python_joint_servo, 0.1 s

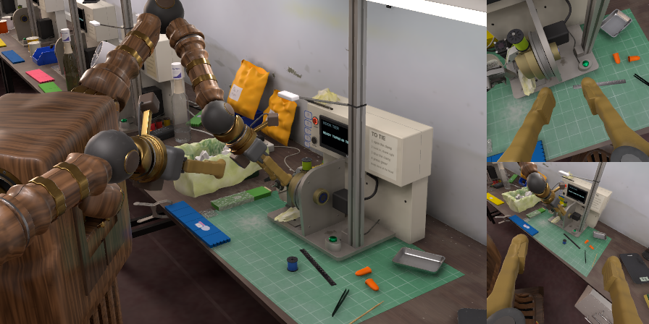R joints 131 64 75 140 121 25 1, 330 -55 433, 23 88 -41, 95 -29 -9, 100. L joints 158 57 0 140 44 57 125, 405 394 202, 56 29 -77, 59 -80 13, 38. Torso joints 324. Camera 636 -1054 881, -19 90 -40, 98 19 -6
right.servo_j([2.288, 1.120, 1.301, 2.436, 2.120, 0.441, 0.013])
right.gripper.move(0.100)
left.servo_j([2.762, 0.989, 0.003, 2.443, 0.760, 0.990, 2.183])
left.gripper.move(0.038)
torso.move(0.324)

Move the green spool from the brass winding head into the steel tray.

left.servo_j([2.643, 0.986, 0.036, 2.466, 0.570, 1.226, 2.344])
left.gripper.move(0.036)
